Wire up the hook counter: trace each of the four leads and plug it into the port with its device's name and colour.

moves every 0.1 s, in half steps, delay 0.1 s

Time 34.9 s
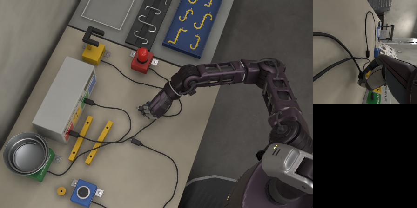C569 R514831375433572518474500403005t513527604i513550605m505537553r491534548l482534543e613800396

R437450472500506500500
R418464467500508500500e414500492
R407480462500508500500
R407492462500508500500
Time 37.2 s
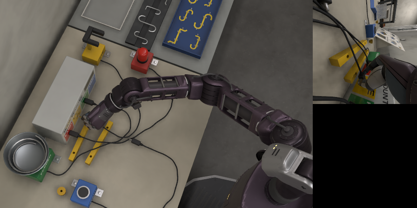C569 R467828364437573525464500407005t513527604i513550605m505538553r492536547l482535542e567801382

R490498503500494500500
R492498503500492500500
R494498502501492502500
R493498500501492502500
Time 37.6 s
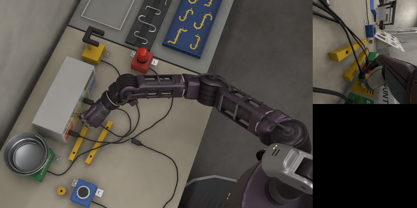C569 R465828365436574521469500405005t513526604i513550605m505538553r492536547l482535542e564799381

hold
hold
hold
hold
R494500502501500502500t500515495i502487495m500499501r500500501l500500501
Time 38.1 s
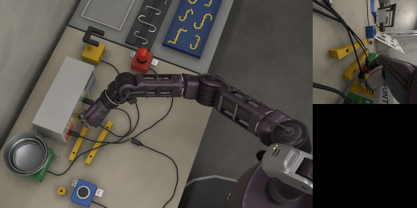C569 R465827365435573520472500404005t514526604i513550605m505538553r492536547l482535542e563799380

R491502504502498506500t501523491i504480491
R488502507503496508500t500524490i504479490
R484502509504496509500i504478490r500501499
R482500509504496509500t499522491m500501499
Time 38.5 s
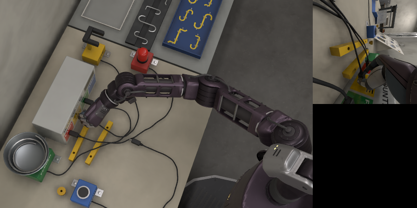C569 R464828366432571519474501404003t516528604i513550605m506537553r492536548l482535543e563799380

R482502509504496509500i504478490l500500499
R485502506502498506500i503478490
Rt499521491i504477489
hold
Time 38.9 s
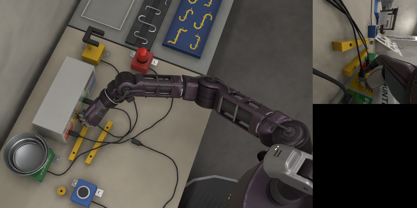C569 R463828366429568518476501403002t517530603i513551605m506538553r492537547l481535543e562800379

hold
R495500504t498518493i504479491
R502500499t497516494i503481492
R505500496t497515495i503482493
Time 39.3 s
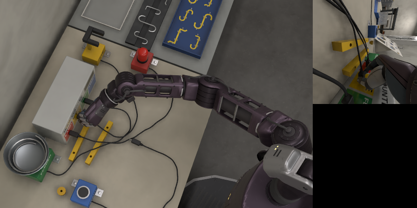C569 R463828366429567518476501403002t517530603i513551605m506538552r492537547l481535542e563800379

R506500495t498514495i503483493
Rt499514495i503484494
hold
Rt500513495i503485494
hold
R503498498t500510497i502488496
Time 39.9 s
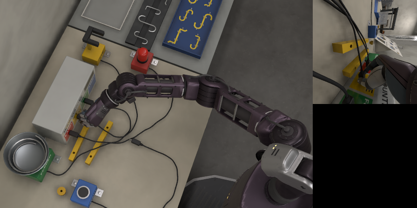C569 R463828366428567519476501403003t515529604i513551605m506538552r492537547l481535542e564800380

Rt500503499i500496499
R503494498t500499500i499501500
R506482495t500497500i500503500
R512470493t500495500i500505500
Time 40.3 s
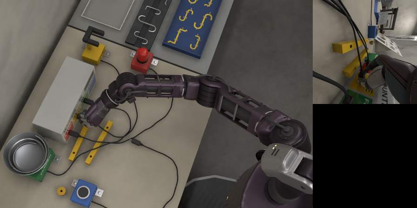C569 R463828366428567519476501403005t515528604i513552606m506538552r492537547l481535542e564800380

R528462487t498490500i500509499m500498503r500498503l500499503
R544460479500502500500i500507500m500500505r500499503l500499502
R568468471499506498500t498495500m500500505r500498506l501498505
R585478464496510495500i500501500m500500505r500500504l501499502
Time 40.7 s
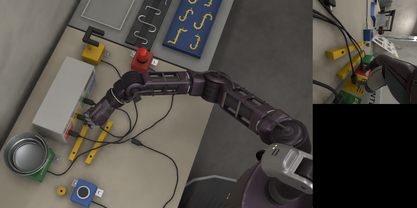C569 R469820364428567519475501403017t514519604i513560605m506537555r492535549l481534544e569799385

R599488458498512494500m500500504r500500502l501498503
R602498456498512494500m500499504r500500502l501499502
R599510456498512494500
R596518458496512495500e566520508
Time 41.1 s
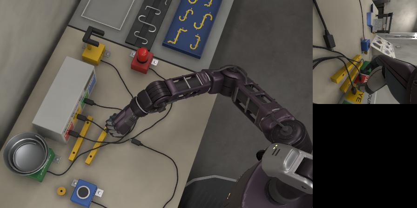C569 R489818356432570524467501406019t513518604i513561605m506537561r492535553l482532548e583802390

R582528463496510495500r500500501l500500501
R569536468496508495500r500500501
R548540477499506496500
R532542486500504497500r500499501l500501501
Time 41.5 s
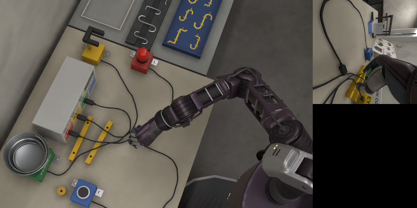C569 R506823349436572528460500408018t513518604i513561605m506536562r492534554l482532549e596808391

R517538492
R506530495
R500518497
R499506498
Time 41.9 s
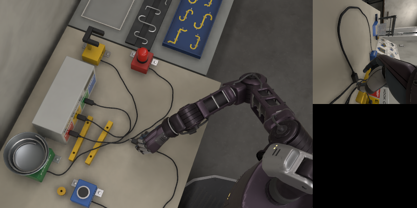C569 R511831347438573529458500409018t513518604i513561605m506536562r492534555l482533550e602812388

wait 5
R499500498
hold
hold
R500510500
R500518500
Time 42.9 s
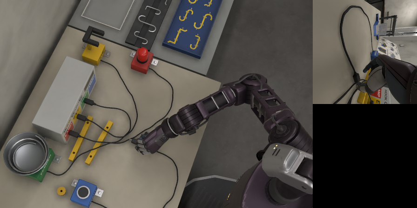C569 R511832347438573529459500409018t513518604i513561605m506536562r492534555l482533550e602812388

R502522499499500498500
R499520498
R493514500e498498501
R488508504
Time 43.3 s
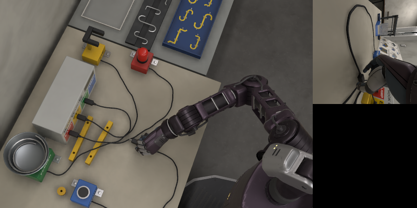C569 R511836347438573528459500409018t513518604i513561605m506536562r492534555l482533550e603813387

R490502503
hold
hold
hold
